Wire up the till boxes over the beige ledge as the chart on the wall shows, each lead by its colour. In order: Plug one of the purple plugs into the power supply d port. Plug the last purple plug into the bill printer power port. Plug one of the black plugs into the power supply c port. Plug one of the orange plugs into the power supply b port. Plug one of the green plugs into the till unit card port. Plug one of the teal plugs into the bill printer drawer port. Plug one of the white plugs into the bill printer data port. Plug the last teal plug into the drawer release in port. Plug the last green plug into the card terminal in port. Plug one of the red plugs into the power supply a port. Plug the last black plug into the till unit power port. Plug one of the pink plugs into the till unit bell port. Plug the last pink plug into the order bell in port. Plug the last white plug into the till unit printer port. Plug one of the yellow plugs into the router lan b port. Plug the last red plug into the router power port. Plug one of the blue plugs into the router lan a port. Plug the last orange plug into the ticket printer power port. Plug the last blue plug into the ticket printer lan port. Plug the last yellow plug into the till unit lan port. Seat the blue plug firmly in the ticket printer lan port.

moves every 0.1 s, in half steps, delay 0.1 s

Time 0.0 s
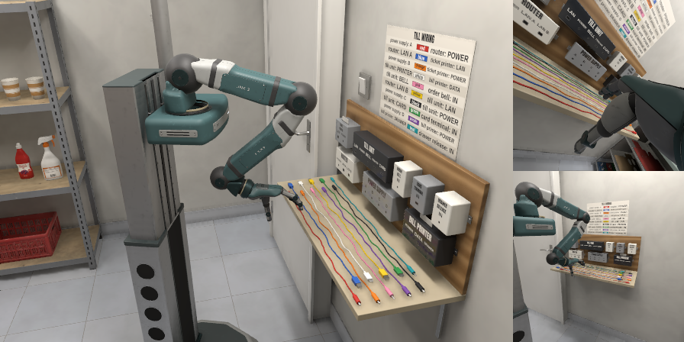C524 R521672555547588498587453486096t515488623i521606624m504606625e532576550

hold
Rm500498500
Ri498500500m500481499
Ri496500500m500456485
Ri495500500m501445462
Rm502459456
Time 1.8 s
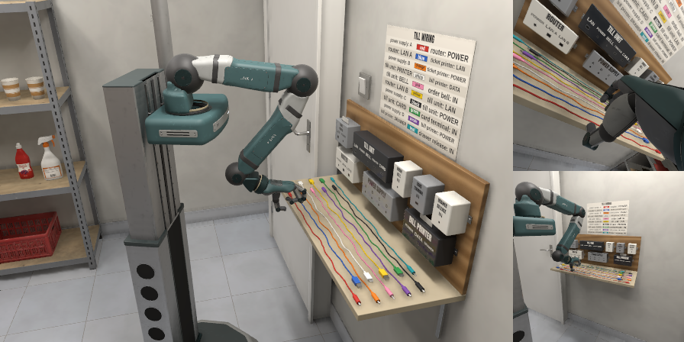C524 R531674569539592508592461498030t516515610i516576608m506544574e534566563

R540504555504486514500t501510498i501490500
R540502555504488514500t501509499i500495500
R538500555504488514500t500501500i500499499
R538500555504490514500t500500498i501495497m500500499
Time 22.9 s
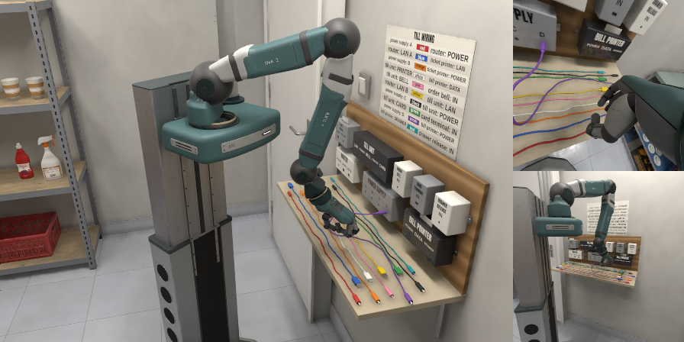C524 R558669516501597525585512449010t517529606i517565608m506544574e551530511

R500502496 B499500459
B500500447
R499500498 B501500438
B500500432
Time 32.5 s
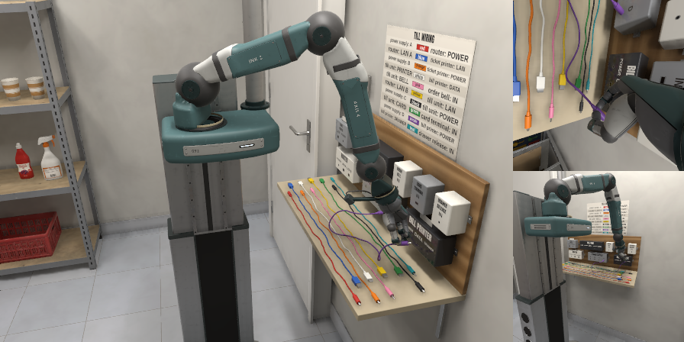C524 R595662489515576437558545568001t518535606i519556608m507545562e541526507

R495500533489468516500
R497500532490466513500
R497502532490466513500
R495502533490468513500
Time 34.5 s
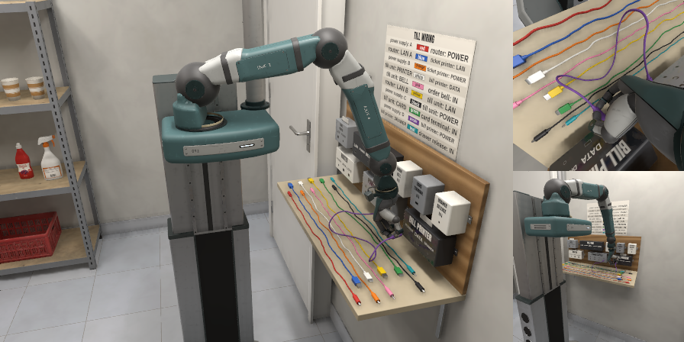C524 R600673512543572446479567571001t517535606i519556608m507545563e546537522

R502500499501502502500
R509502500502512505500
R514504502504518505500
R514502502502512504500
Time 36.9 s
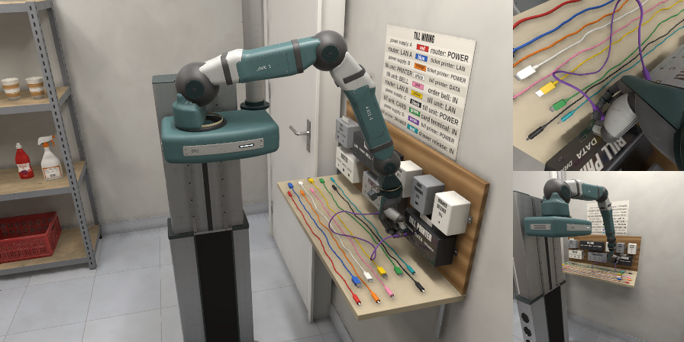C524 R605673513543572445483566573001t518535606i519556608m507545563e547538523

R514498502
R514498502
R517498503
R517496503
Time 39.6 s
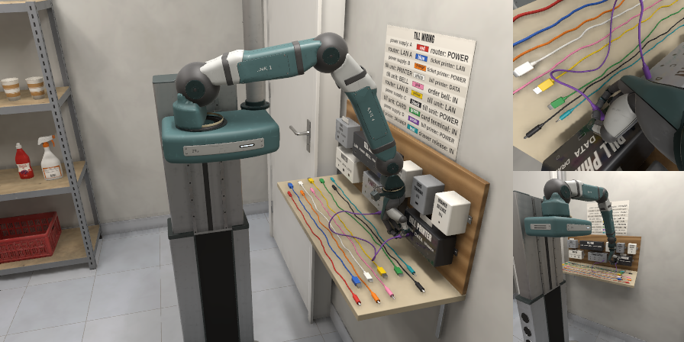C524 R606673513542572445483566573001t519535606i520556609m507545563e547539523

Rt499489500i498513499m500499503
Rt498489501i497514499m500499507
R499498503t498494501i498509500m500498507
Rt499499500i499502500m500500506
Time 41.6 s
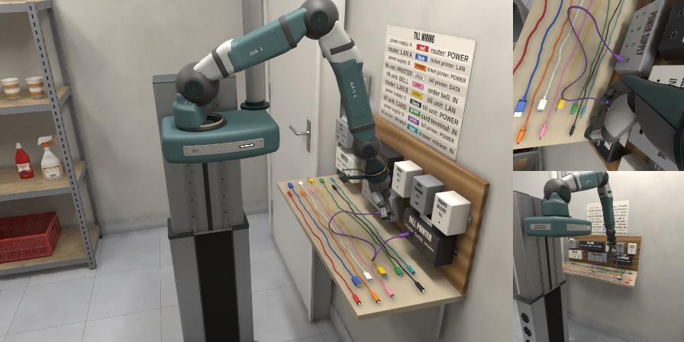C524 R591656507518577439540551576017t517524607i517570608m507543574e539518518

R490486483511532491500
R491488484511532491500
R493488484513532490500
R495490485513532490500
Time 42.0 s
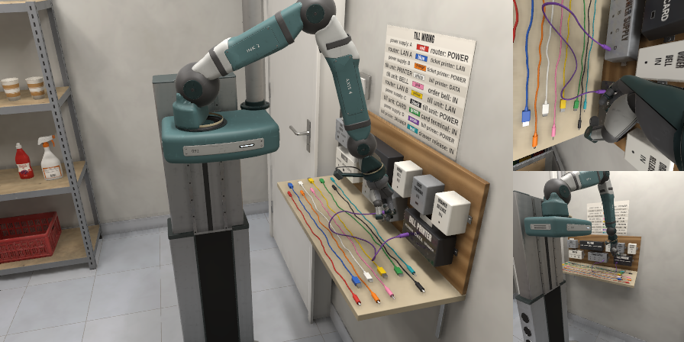C524 R588653503509582443561541568017t517524607i517570608m507543574e537514515

R495494485513532490500
R496496486515532489500
R499498487515532489500
R501498487515532489500
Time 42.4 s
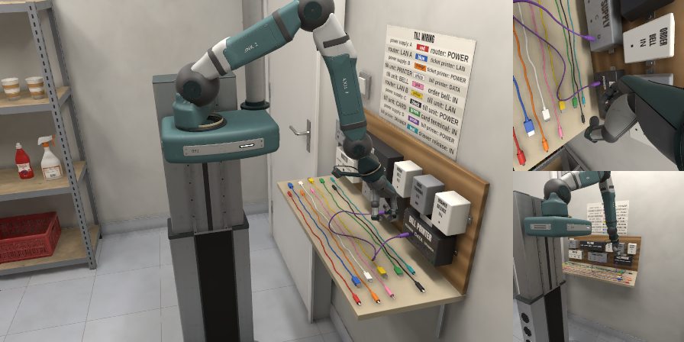C524 R587651500502587452581527552017t517524607i517570608m507543574e536513512

R501500487515532489500
R501500487515530489500
R499500487515530489500
R499500487516530486500
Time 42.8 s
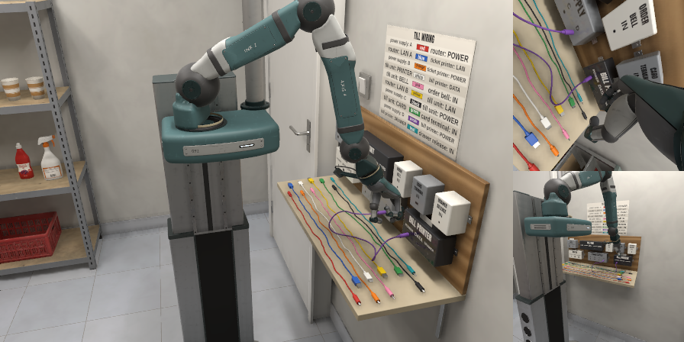C524 R587651498499592461592517536017t517524607i517570608m507543574e536513510

R499500487516530486500
R501500487517530488500
R501500487517530488500
R501500487516528486500
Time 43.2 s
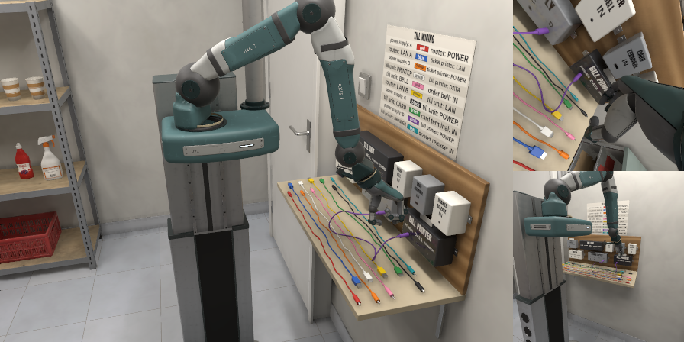C524 R588652496500597474599503513017t517524607i517570608m507543574e536514507

R501500487518528486500
R499500487518528486500
R499500487518528486500
R499500487518528486500
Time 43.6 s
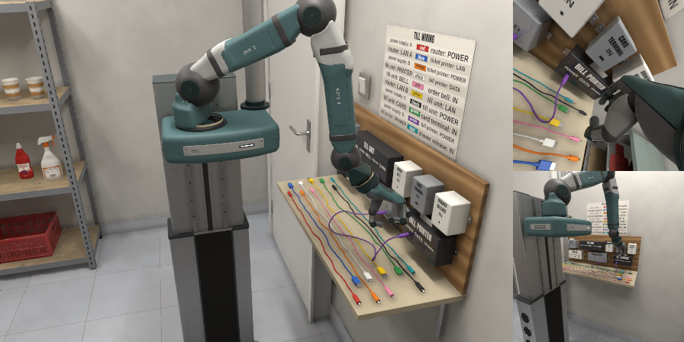C524 R588652494505599485600494494017t517524607i517570608m507543574e536515505

R499500487520528485500
R499500487520528485500
R501500487520526485500
R501502487520526485500
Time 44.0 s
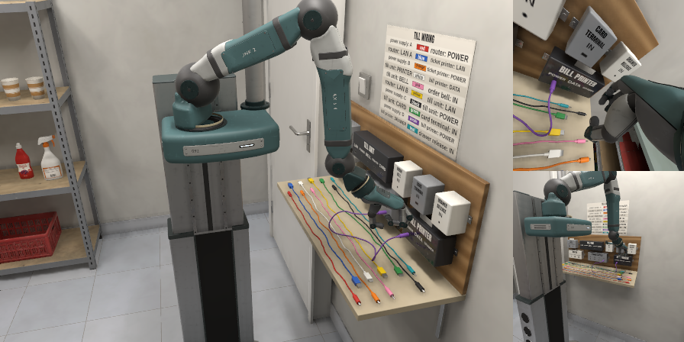C524 R588652492514599497595486472017t517524607i517570608m507543574e536517502

R499502487520526485500
R499502487520526485500
R499502487521526484500
R499506487521524484500
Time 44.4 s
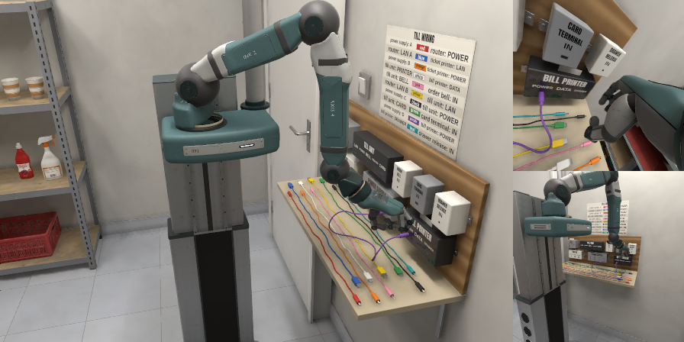C524 R589652489528596510584481449017t517524607i517570608m507543574e537521499

R498510486521524482500
R498512486521524482500
R498510490516518486500
hold
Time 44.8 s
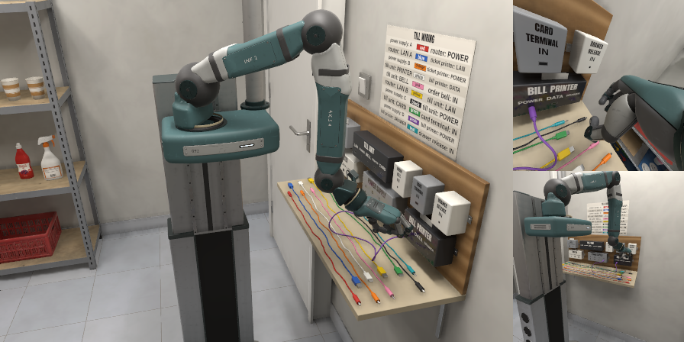C524 R589654487540590517572481434017t517524607i517570608m507543574e538525497

hold
R499502498502502499500
R499510492508510494500
R497516488516518486500
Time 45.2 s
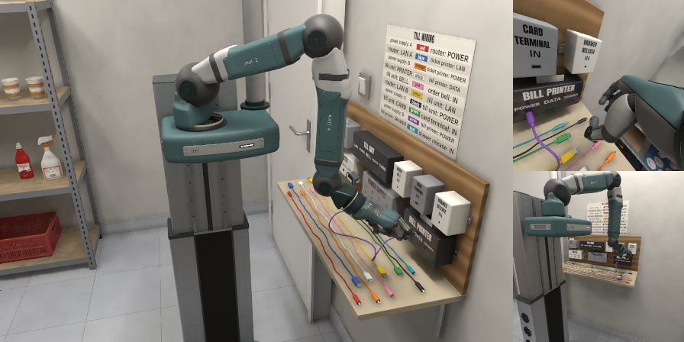C524 R589654487543588519569481430017t517524607i517570608m507543574e539527496

R496522486521522482500
R495526485522522481500
R495532485522522481500
R495534485524522481500
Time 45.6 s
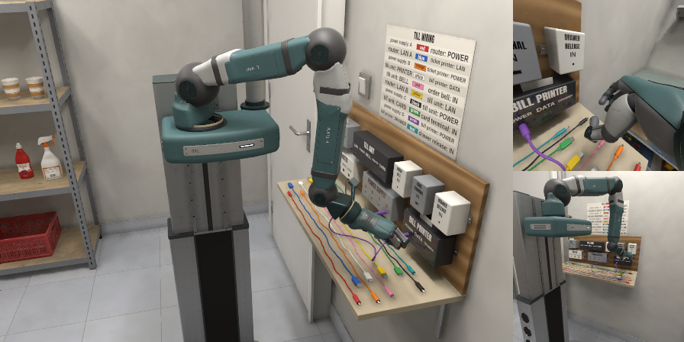C524 R589658484556579524556485418017t517524607i517570608m507543574e541535493

R493538484524522481500
R495540483522520480500
R495542483522520480500
R497546484523520479500
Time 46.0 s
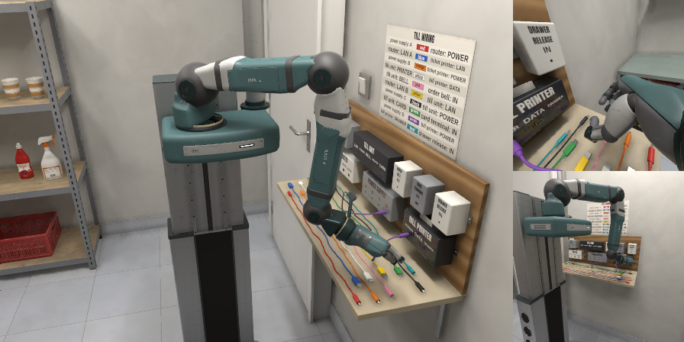C524 R589667481572563527539495408017t517524607i517570608m507543574e542551490

R504552485525518478500
R513558485524516481500
R530556493516508486500
R538550501508500494500
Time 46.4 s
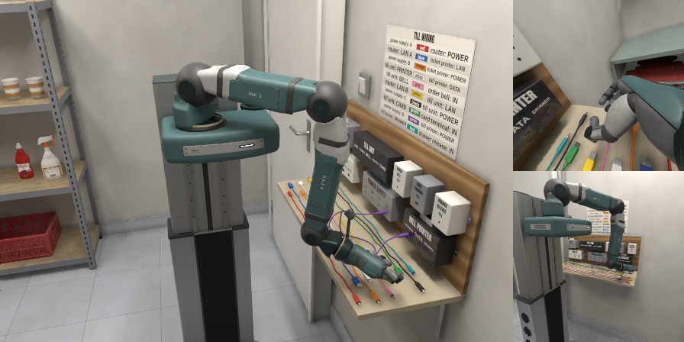C524 R591677478583548527528506404017t517524607i517570608m507543574e542564489

R525530502
R509510500
hold
hold
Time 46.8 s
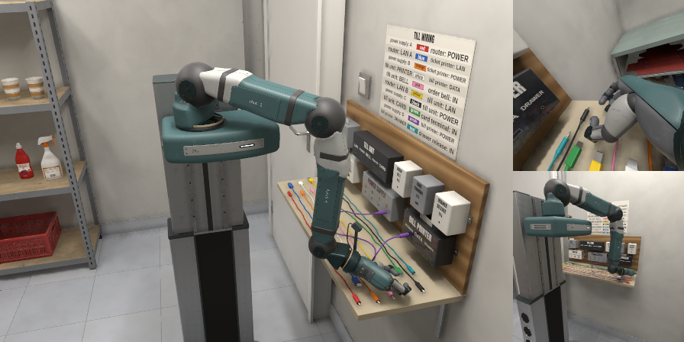C524 R596683479585545529528508404017t517524607i517570608m507543574e541572491

hold
hold
Ri504492503m499497505
Ri504487493
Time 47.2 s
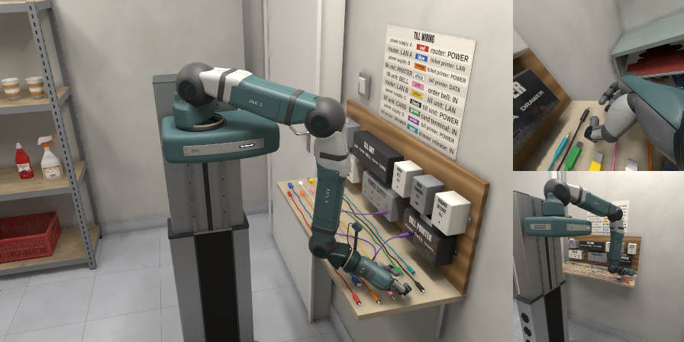C524 R596683479584545529528508404017t517524607i517569608m507543574e541572491

Ri504486493m499497505
Ri501487492m500498505
Ri500489491m500498506
Ri499490490m500498506
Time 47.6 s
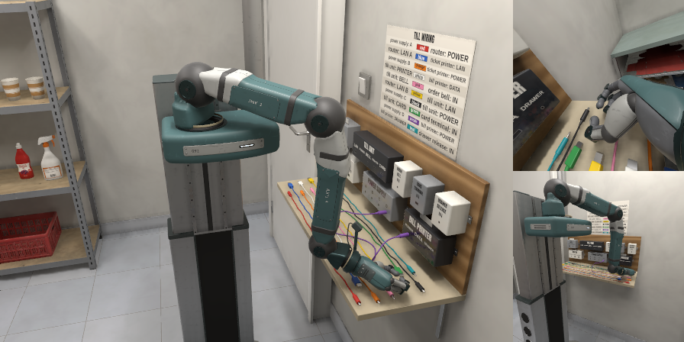C524 R596683479584545529528508404006t517525607i521552601m506539582e541572491

Ri499491489m500499506
Ri499492489m500499506
Ri499493489m500499506
Ri499494488m500499506
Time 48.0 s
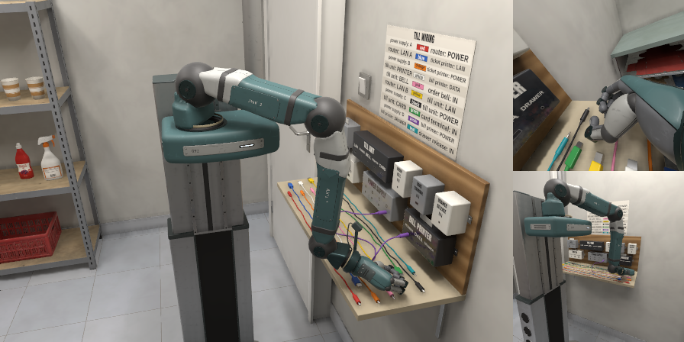C524 R596683479584545529528508404000t517525607i520540586m506537590e541572491

Ri499496488m500500506
Ri500498490m500500506
R504500500i500500493m500500506
R526504504499496498500i501502494m500500506
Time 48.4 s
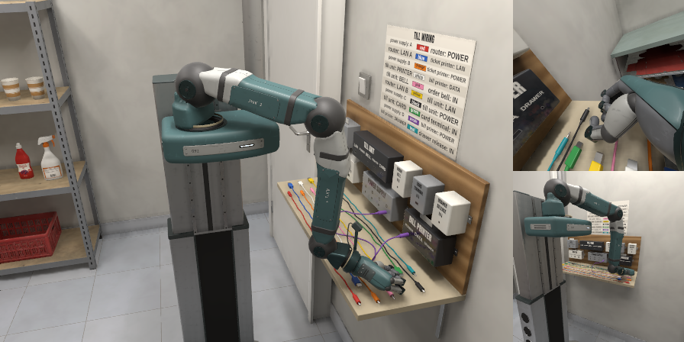C524 R596683479584545529528508404000t517525607i519536572m506537598e541572491

R551508510500494500500i501503496m500501506
R562508512500494500500i501503496
R559508511500494500500i500504496
R545504508500496500500
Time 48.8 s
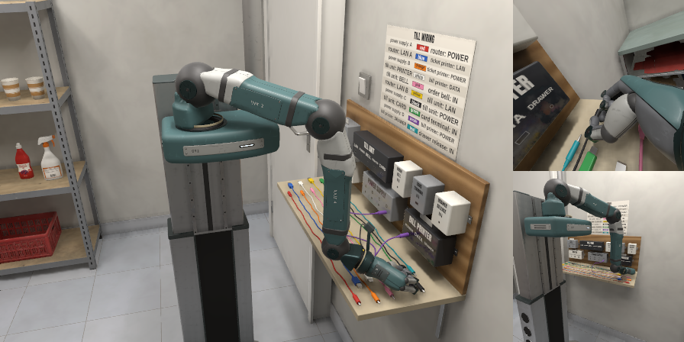C524 R607685481583545532532508406000t517525607i521539566m506537604e542574494

R530502504500496500500i500502498
R519502503
R512502503
R510504502m499500502
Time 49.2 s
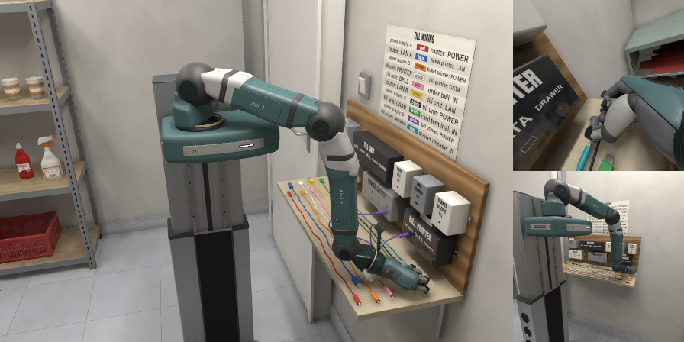C524 R613685482583545534534508406000t517525607i520542564m506537604e542576496

R510506502m499501502
R510506502500498500500m499501502
R510508502
R507510501m501500500
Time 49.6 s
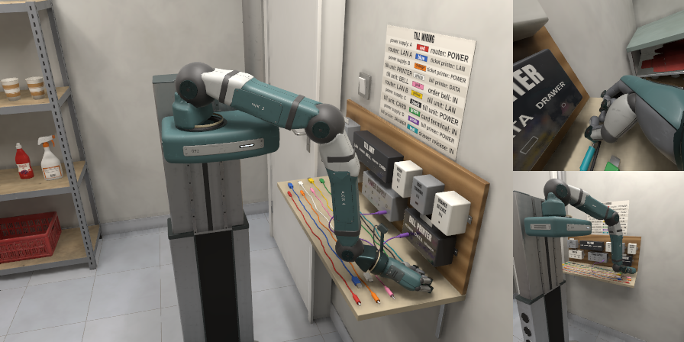C524 R616687483582545535535508407000t517525607i520542564m505538606e542578497

R503512501m501500499
R491510500m501500498
R479510498m501501499
R471510498501502502500
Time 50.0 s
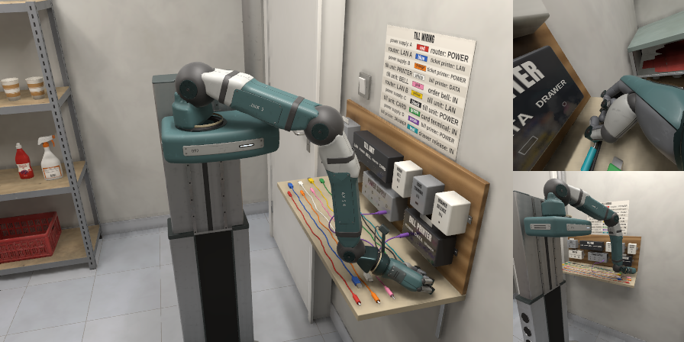C524 R616687483582545535535507407000t517525607i520542564m505537604e542579497

R468510497503502501500m501501501
R478510499m500501503
Rm499501504
hold
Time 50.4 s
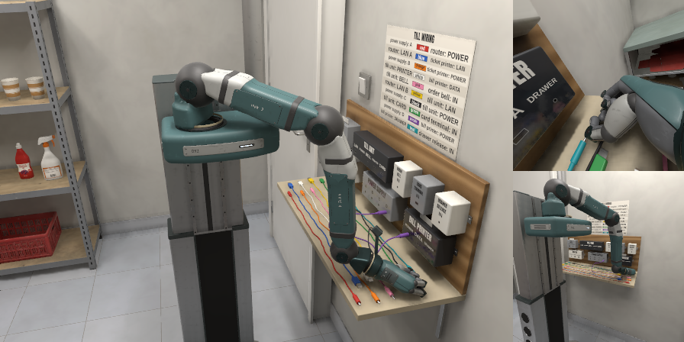C524 R612688482583545534534508406000t517525607i520542564m506537605e542578496

R499502503m499502503
Rm499502502
Rm499502500
Rm499501499
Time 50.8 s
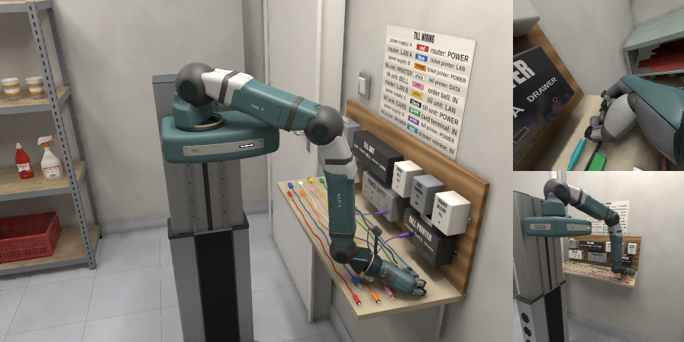C524 R611688482583545534534508406000t517525607i520542564m505538607e542578496

Rt500501500i500500503m500500494
R502486499496498502500t500505500i500511535m501507465
R502466499491496504500i499518541m502504471
R500462500484492507500i498520532m502505482
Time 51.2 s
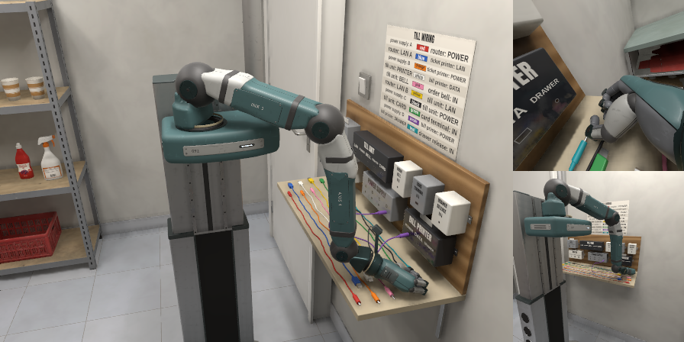C524 R612687482582546534535507406000t517528607i522543585m505540582e542577496

R498474501477488512500i496517513m501502497
R497488499474486516500i497508505m500501499
R497494499472486515500
R496496500472484515500
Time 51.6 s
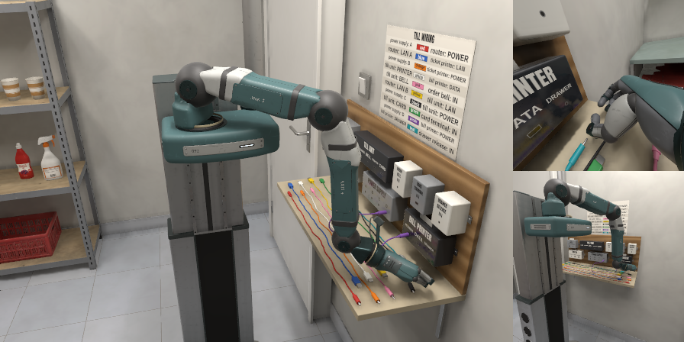C524 R611682482574559531543494410009t517530607i518564607m506544574e543569495

R494498501472484515500i500501500
R493498499472484517500
R495498498472484517500
R495500498472484515500
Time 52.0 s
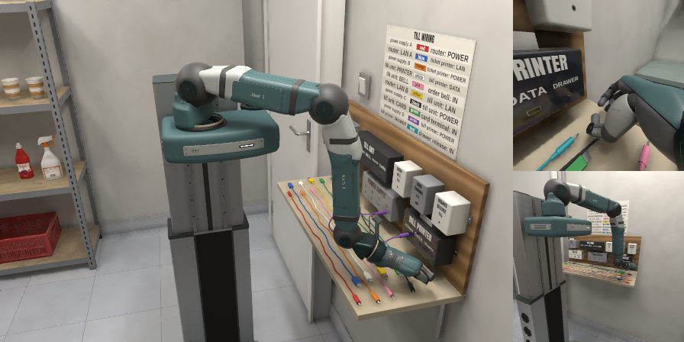C524 R609682481563574525555481418010t517530607i518565608m506544574e544565495

R496500500473482514500
R496498500474482516500
R494498501474482516500
R493500499473482514500
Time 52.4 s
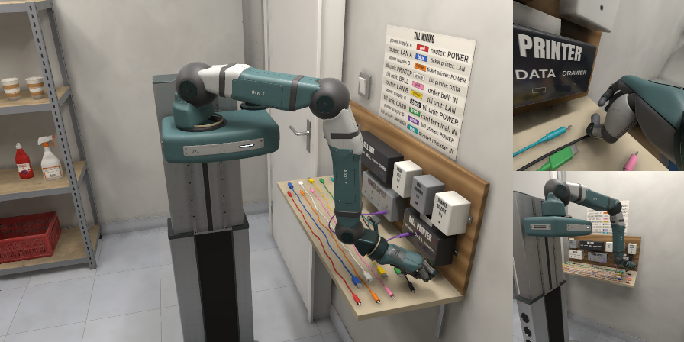C524 R608683481551584516567473431010t517530607i518565608m506544574e544562495

R495500498473482514500
R496498500474482516500
R496498500474480516500
R494500501473480514500
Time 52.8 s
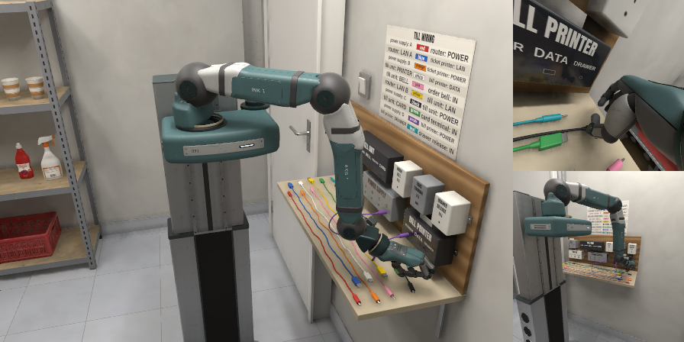C524 R606683480540592505579469447010t517530607i518565608m506544574e544558495

R494500501475480513500
R496500500476480515500
R496500500476480515500
R495498498475478513500
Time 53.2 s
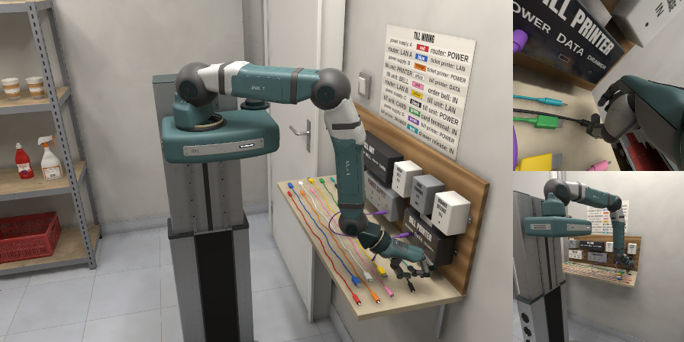C524 R605683479530595492589469466010t517530607i518565608m506544574e544556495

R495498498475478513500
R496500500475478513500
R494500501476478515500
R494500501476478515500
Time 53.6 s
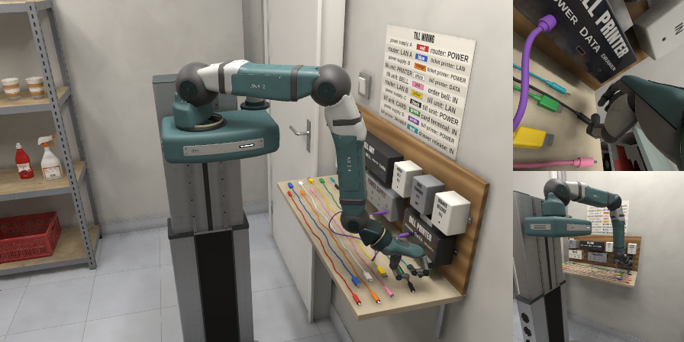C524 R603683479523595478596474487010t517530607i518565608m506544574e544554496

R495500498475478513500
R495500498477478512500
R494498501477478512500
R494500501477476512500
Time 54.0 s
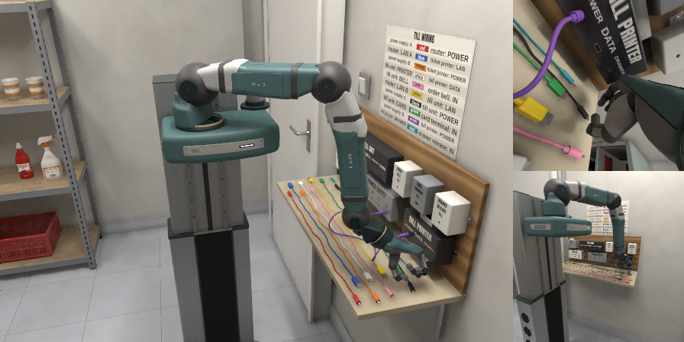C524 R602683478518592465598483507010t517530607i518565608m506544574e545552497

R494500501477476512500
R496500500477476512500
R495500498477476512500
R496500500483482510500
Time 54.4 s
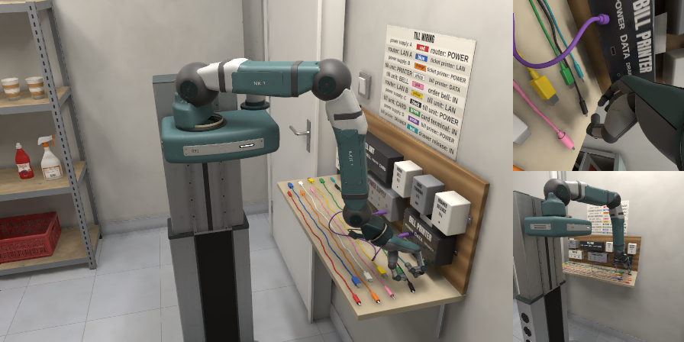C524 R601683477518586452596495527010t517530607i518565608m506544574e545551498

hold
hold
R500500500503502501500
R500504500512510501500
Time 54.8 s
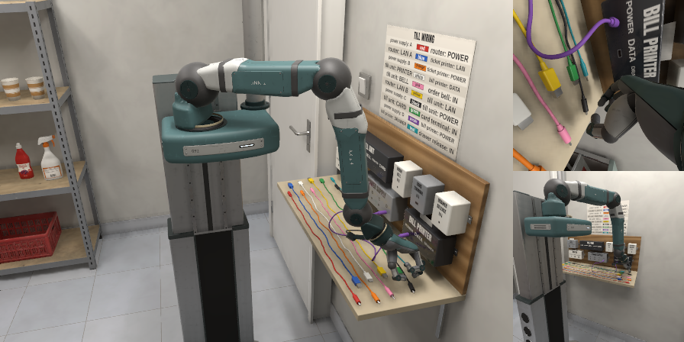C524 R600683477517584449595500532010t517530607i518565608m506544574e545551498

R503506501521518502500
R503508503525524502500
R502508504526524504500
R502508504524524505500
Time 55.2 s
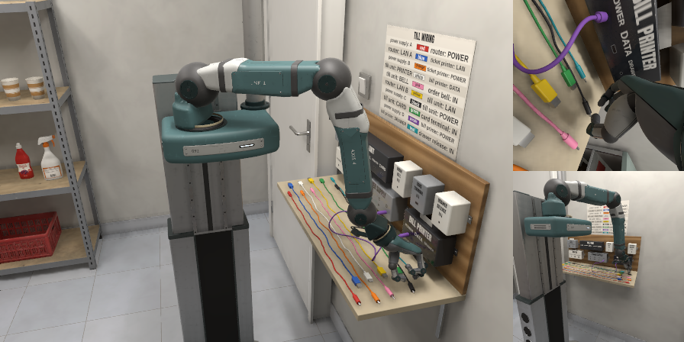C524 R600685478508592462599498517010t517530607i518565608m506544574e545551497

R502506504523524503500
R503506503523526503500
R503508503521524504500
R508518503514516502500
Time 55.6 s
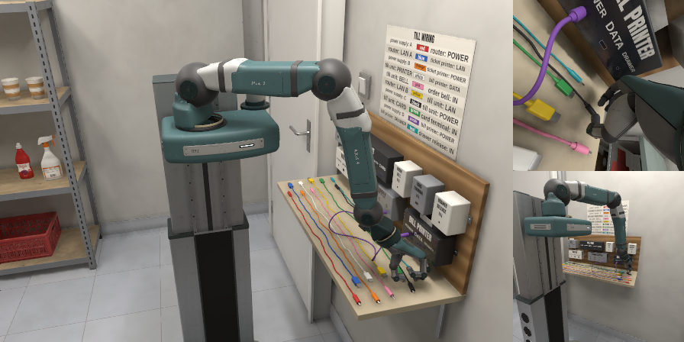C524 R601686479501597476600499500010t517530607i518565608m506544574e545551497

R512526503507506501500
R510526502
R505520502
R501512502
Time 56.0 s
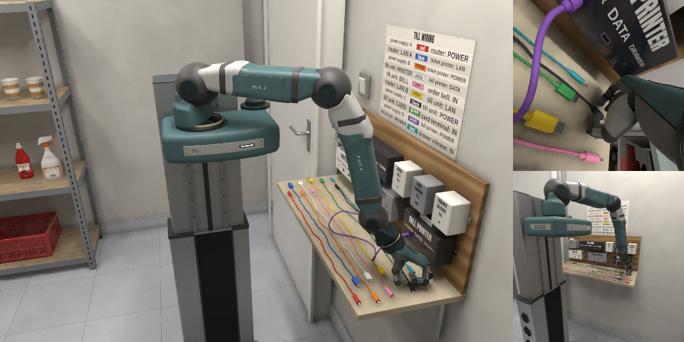C524 R603691480499598480600500495010t517530607i518565608m506544574e545556497

R498504501
hold
hold
Rt500505499i500495500
hold
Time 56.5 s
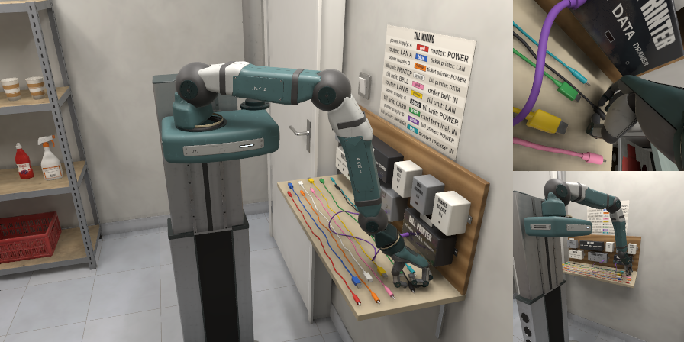C524 R603692480499598480600500495009t517530607i518565607m506544574e545557497

Rt501504500
Ri501495500
hold
Rt500502500i501495501
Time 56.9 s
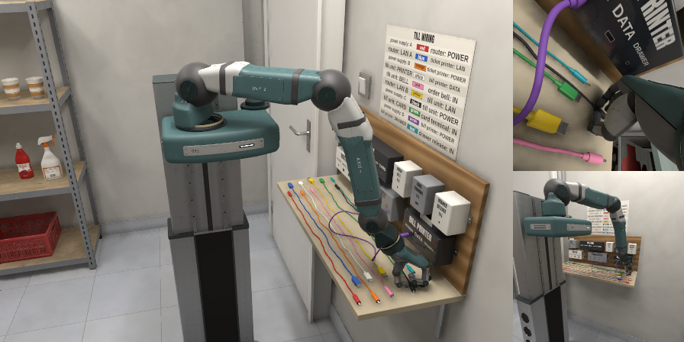C524 R603692480499598480600500495002t518534607i518560607m506544574e545557497

Rt500499499i500500499m500500499
Rt500500498i500500499m500500497
Rt500502498i500498499
Rm500500497
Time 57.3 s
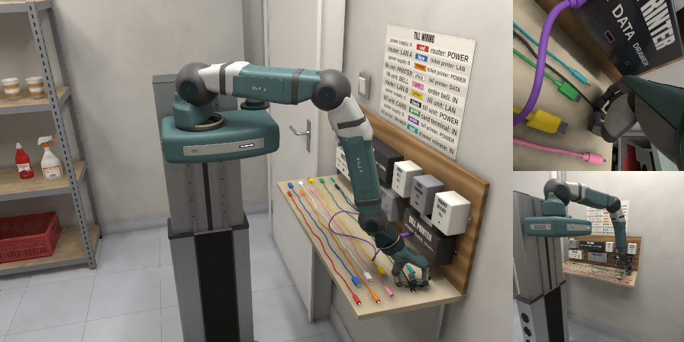C524 R603692480499598480600500495003t518534606i519558607m506544573e545557497

Rt500502500m500500497
Rm500500497
hold
R500502500491488500500
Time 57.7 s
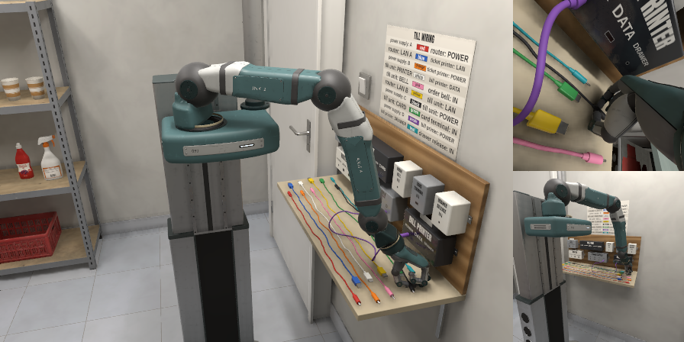C524 R603692480499598480600500495001t518534606i519557608m506544569e545557497

R500502500482478499500
R500500500478472499500
R500500500475472498500
R500502500474472496500
